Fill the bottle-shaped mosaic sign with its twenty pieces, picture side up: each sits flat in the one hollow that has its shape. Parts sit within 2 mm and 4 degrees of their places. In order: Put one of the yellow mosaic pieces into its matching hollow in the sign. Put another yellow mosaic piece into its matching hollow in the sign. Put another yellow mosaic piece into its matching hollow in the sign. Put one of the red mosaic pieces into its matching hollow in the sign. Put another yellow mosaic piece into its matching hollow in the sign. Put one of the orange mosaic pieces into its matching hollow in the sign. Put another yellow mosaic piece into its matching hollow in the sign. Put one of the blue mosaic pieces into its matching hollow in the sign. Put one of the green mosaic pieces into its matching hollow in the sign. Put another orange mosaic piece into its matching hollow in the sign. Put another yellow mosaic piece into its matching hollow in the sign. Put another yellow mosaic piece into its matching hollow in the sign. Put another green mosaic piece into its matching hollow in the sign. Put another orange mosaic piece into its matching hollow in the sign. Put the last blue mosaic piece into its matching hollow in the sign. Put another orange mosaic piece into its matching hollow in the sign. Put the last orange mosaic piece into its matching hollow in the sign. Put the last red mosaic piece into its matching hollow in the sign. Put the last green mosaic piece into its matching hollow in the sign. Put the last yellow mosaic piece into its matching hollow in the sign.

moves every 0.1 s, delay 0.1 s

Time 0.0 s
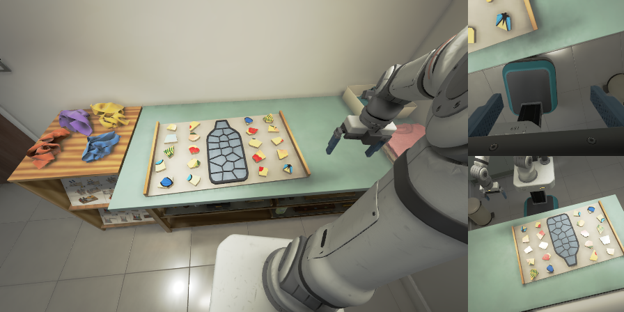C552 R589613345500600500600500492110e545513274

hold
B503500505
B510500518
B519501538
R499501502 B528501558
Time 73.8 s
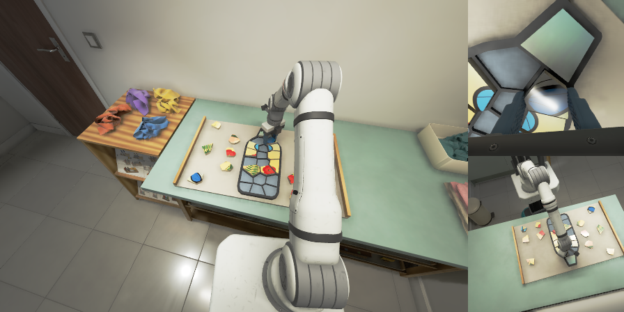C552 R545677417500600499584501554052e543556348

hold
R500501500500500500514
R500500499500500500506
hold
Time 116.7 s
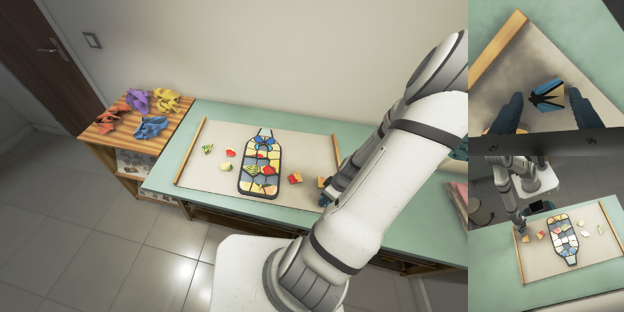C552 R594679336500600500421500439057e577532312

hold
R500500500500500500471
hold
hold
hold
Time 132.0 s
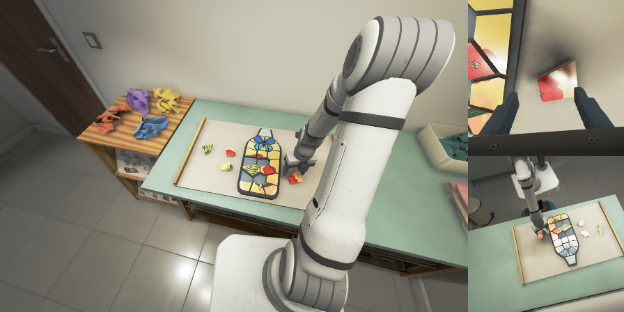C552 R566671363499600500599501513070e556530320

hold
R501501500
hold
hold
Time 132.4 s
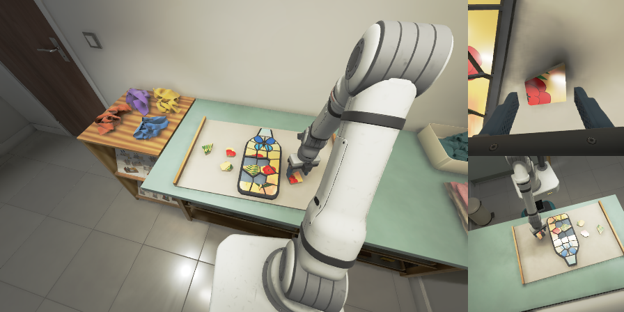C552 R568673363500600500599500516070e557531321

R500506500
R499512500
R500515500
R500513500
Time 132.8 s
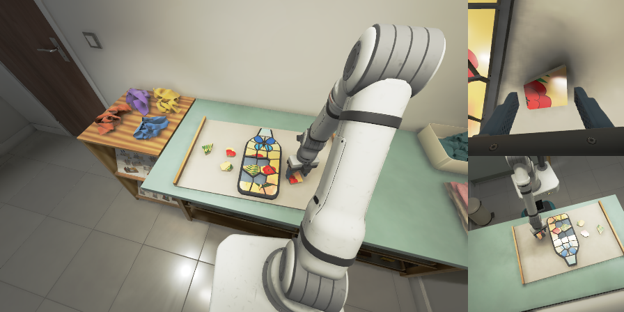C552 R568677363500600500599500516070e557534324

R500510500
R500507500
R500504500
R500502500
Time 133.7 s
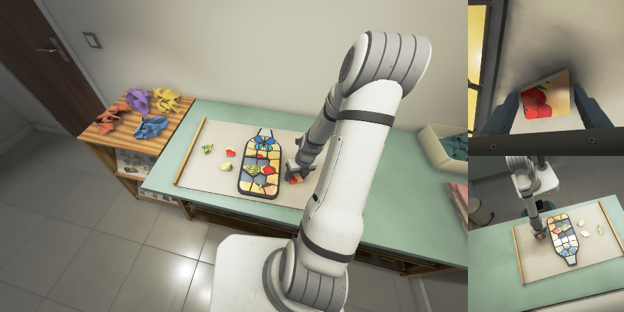C552 R568681363500600500599500516067e558536327

hold
hold
hold
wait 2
R500492500
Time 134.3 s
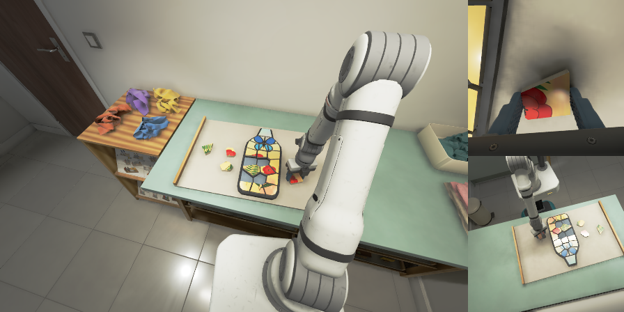C552 R568681363500600500599500516057e558536327

R499484500500499500500
R498479500500497500500
R496479501500493500500
R491482504500486500500
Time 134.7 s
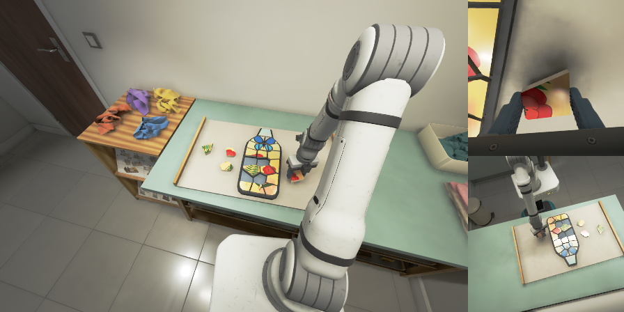C552 R567673363500600500598500521057e556531321

R486487506500478500500
R482491509500470500500
R479494511500465500500
R477497511500463500500
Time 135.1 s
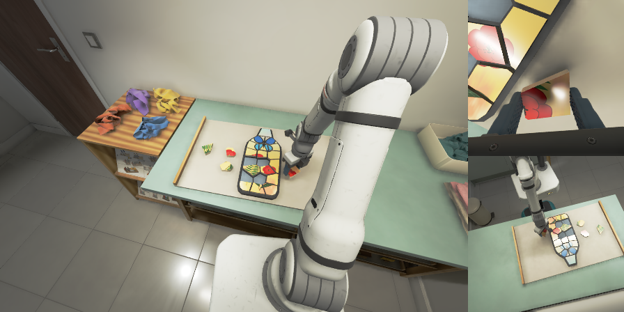C552 R560668367500600500581500559057e551529320

R476500510500462500500
R476500511500462500500
R477499511500462500500
R477499511500462501500
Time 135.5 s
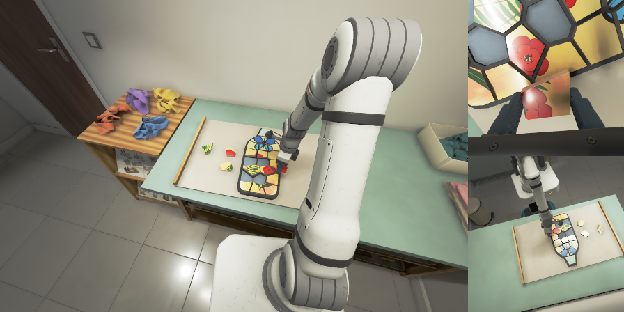C552 R549668371501600500535500594057e545530322

R477500510500462501500
R477500511500462500500
R476500511500462500500
R476499511500462500500
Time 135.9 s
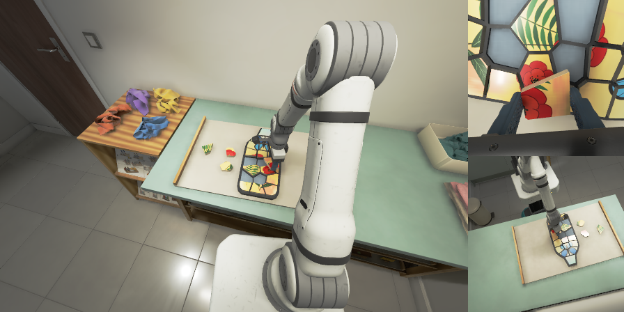C552 R539669376500600500478500598057e540532325

R477500510500462500500
R477500510501461501500
R476500511500461501500
R476501511500462500500
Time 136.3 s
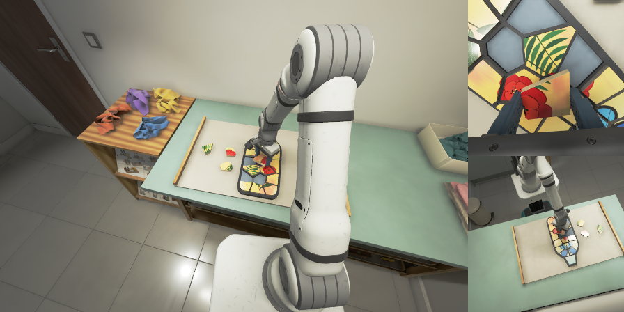C552 R529669381500600500428500569057e534534327

R477503511500463500500
R481506509500469501500
R485507507500475501500
R490507504501483500500
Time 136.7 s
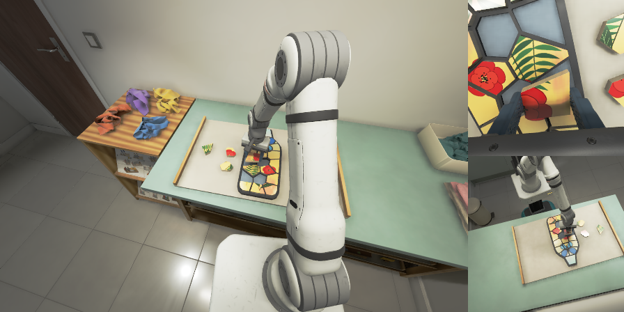C552 R520671385500600499404500528057e530537330

R494507502501490500500
R497504501
hold
R500499500500500500500
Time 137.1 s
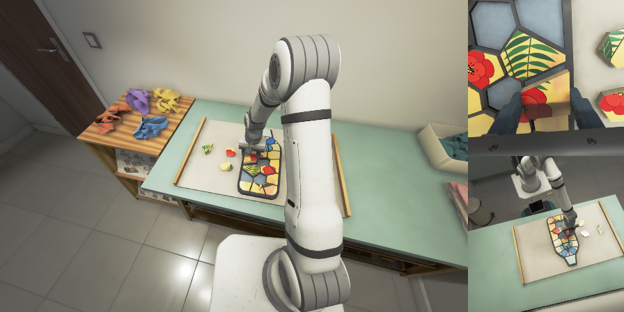C552 R518673385500600500402500519057e529538331

hold
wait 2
R500504499
R500508499
R500510500
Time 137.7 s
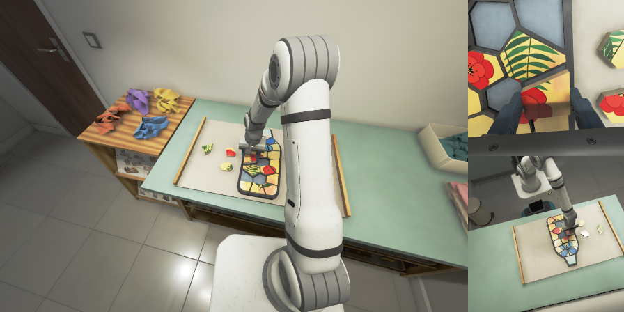C552 R518675385500600500402500519057e529539332

R500509500
R501506500
R501504500
R500503500
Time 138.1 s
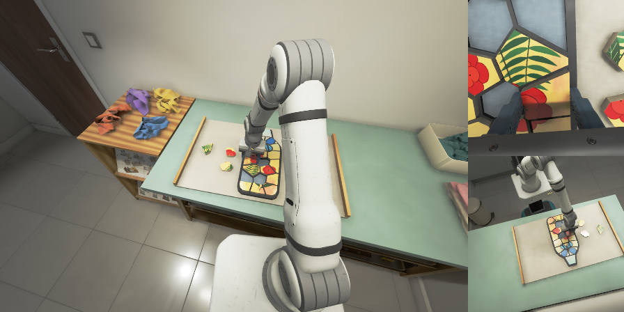C552 R519678385500600500402500519057e528541334

R499502500500500500514
R500500500500500500506
hold
hold
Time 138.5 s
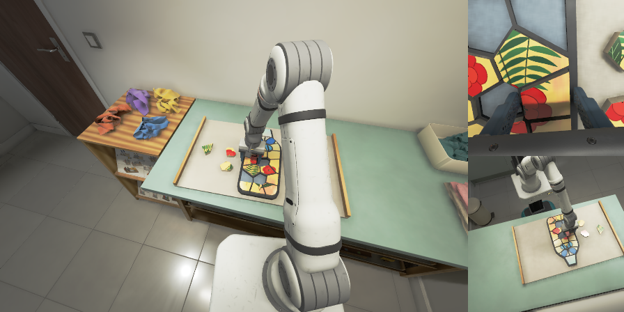C552 R519678385500600500402500519066e528542335

hold
hold
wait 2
R500493500
R499486500
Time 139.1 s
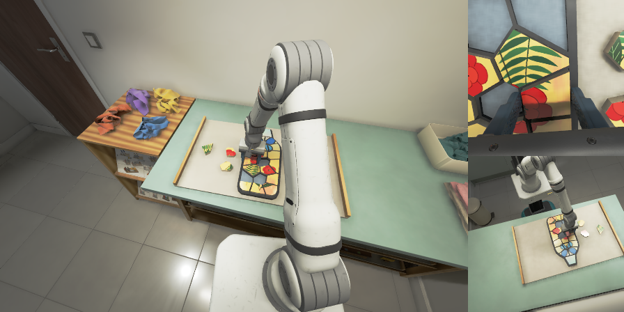C552 R519677385500600500402500519063e528541334

R496483501500502500500
R492484504499504500508
R484486511500509500500
R476490515500514500500
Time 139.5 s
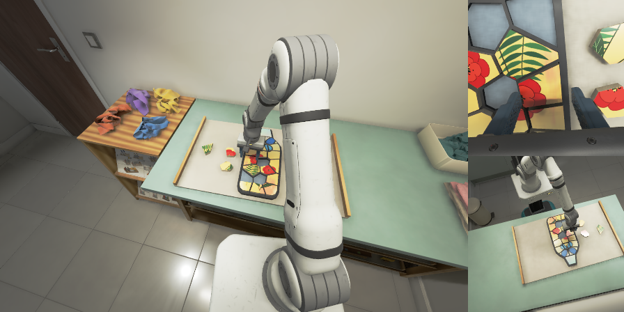C552 R515670388500600500404500526069e527538331

R467495520500519500500
R462499524500522500500
R465504523500520500500
R472507518500516500500
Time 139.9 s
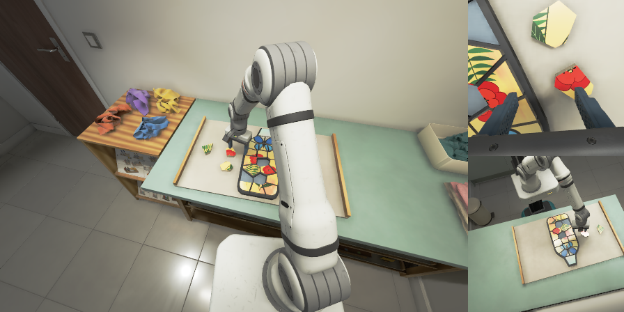C552 R500670397500600500415500553071e519544335

R482508511500511500500
R490507506500506500500
R495504503500503501500
hold
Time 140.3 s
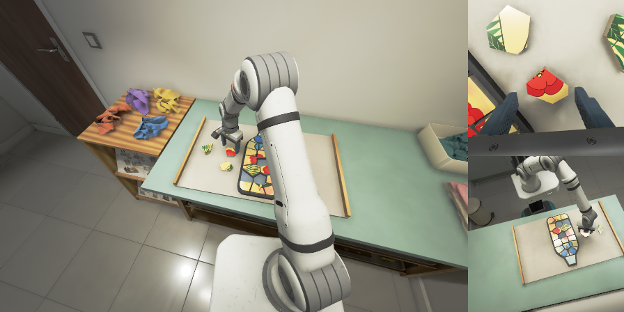C552 R494673400500600499422501563071e516548338

hold
hold
R500505500
R500510500
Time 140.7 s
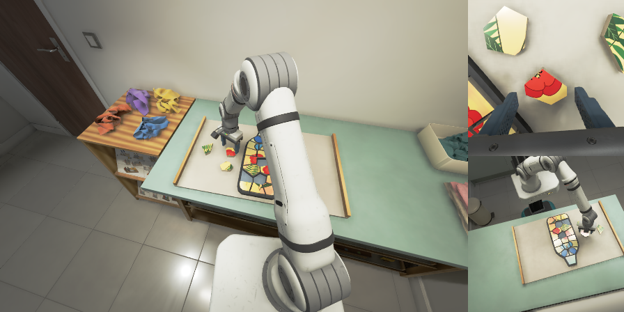C552 R494674400500600499422500563071e516549338

R500512500
R500511499
R500509499
R500506500
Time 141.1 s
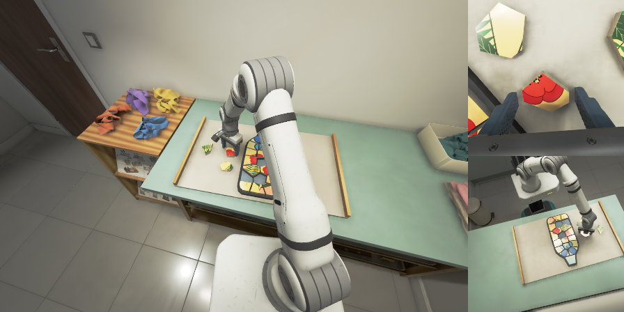C552 R494679400500600499422500563071e515551340

R500503500
hold
hold
R500500500500500500472
hold
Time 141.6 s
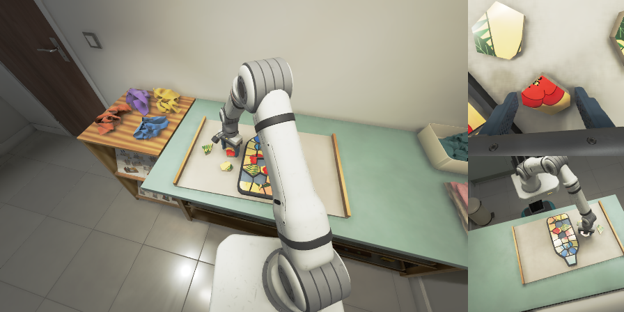C552 R494679400500600499422500563071e515552341

hold
hold
hold
hold
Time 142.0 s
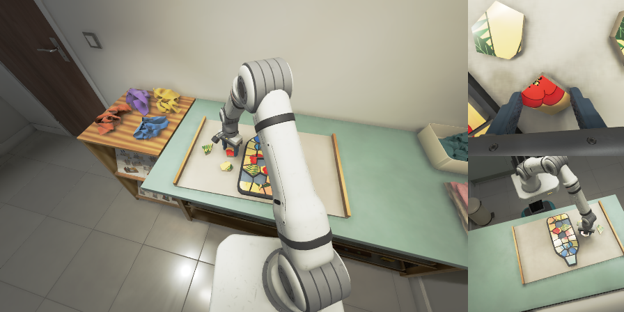C552 R494679400500600499422500563059e515552341

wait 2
R500492500
R501484500
R503479498500503500500
R505479497500507500500
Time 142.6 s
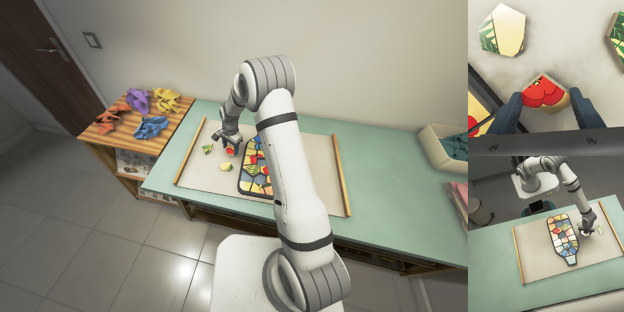C552 R495674400500600499423500564059e516549338

R510483496500512500500
R516487494500519500500
R521491491500526500500
R525494489500531499500
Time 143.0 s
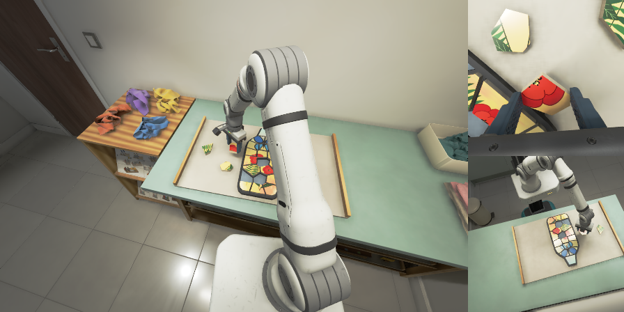C552 R501668397499600500444500583059e520543334

R527497488499533499500
R527499488500534500500
R527500488500534500500
R527500488500534500500
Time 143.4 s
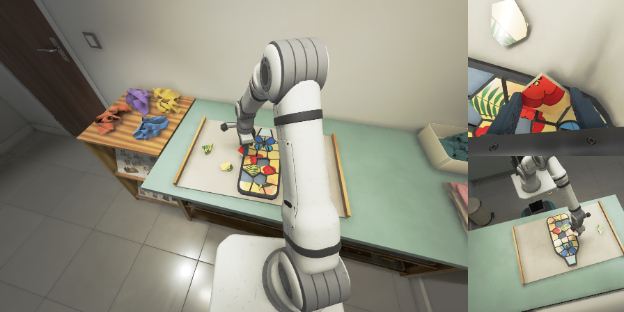C552 R513668392500600500492500600059e526539332

R528500489500534500500
R527500489500534500500
R527501489500534500500
R526503488499532500500
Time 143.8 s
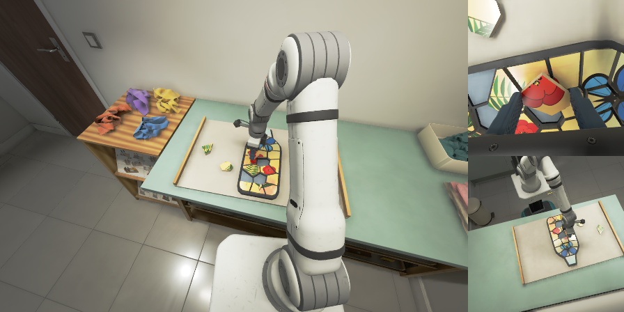C552 R525668388499600500542500591059e533536329

R523505490499528500500
R518507493500522500500
R512507495500515499500
R507506497500509499500
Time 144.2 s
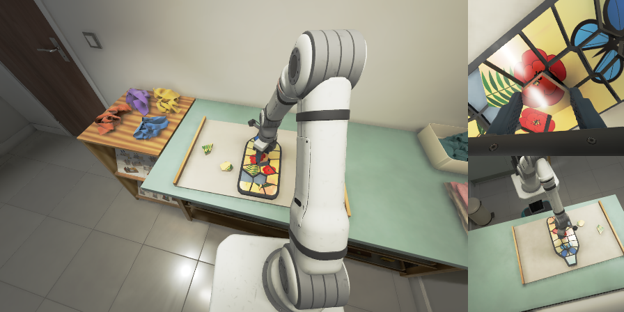C552 R533671384499600500570501571059e537536330

R503504498
hold
hold
hold
R500503500
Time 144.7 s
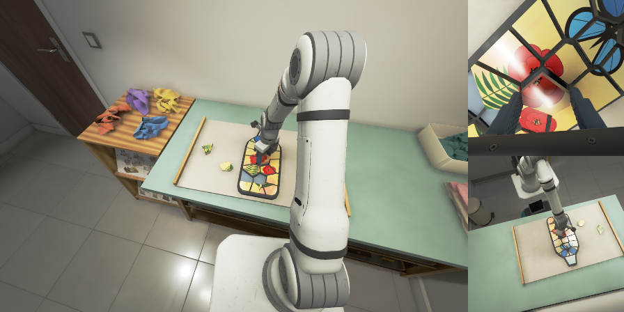C552 R534672384500600500572500569059e537537330

R500507500
R500508500
R499507500
R499505499
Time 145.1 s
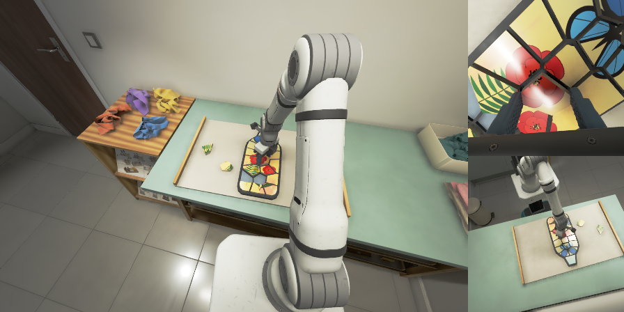C552 R534675384500600500572500569059e537538332

R500504500
hold
R500501500
hold
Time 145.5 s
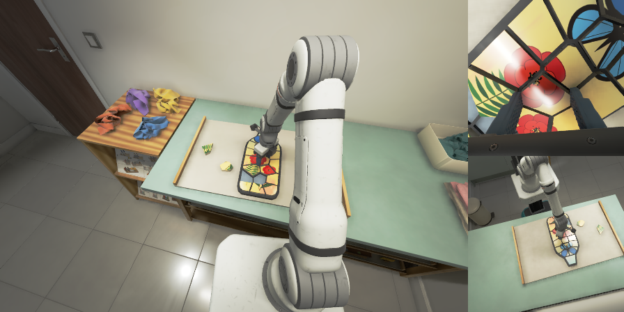C552 R534676384500600500572500569059e537539333

R500500500501500500514
R500500500501500500506
hold
hold
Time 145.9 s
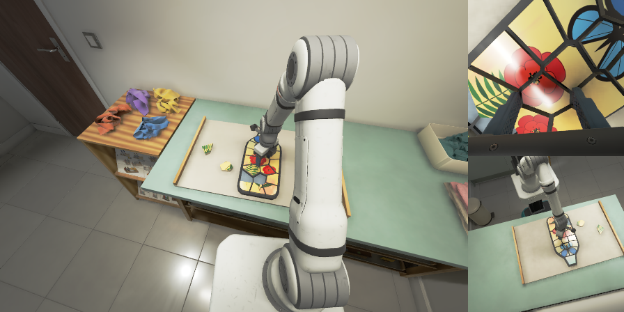C552 R533676384500600501572500569065e537539333

hold
hold
R500493499
R500486500
R496483501500498500500
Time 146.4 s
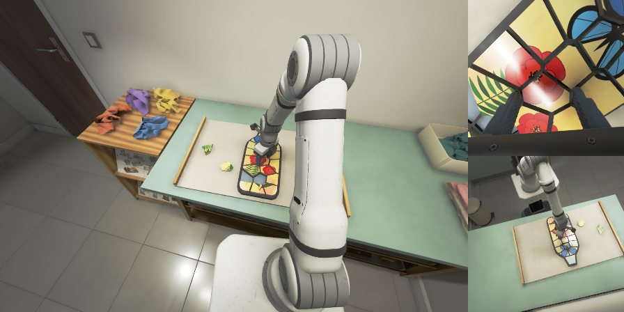C552 R533673384500600501572500569065e537537331

R489483503500495500500
R478486507499489500500
R468489510500483500500
R456493514500478500500
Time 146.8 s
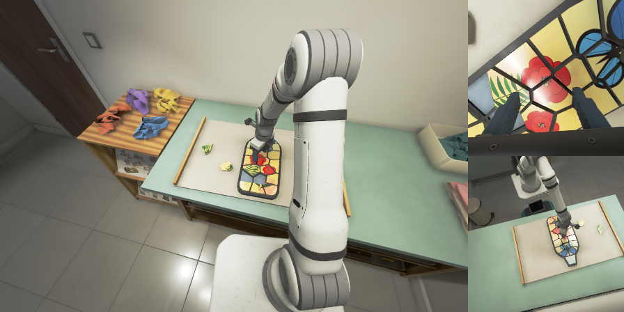C552 R525667386500600500561500580065e532536329

R447496516500474500500
R444498517500472500500
R444499517500471500500
R444500517500471501500
